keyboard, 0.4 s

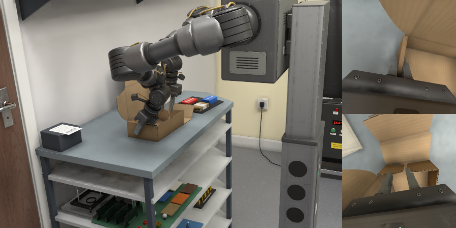R -49 555 1745, -16 98 9, 87 18 -46, 35. L -169 594 1558, -50 82 29, 50 0 87, 9. Base. Camera 628, -2 32 95, 100 5 0

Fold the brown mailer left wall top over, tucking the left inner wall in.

L> f9 B 0 0 -0.1
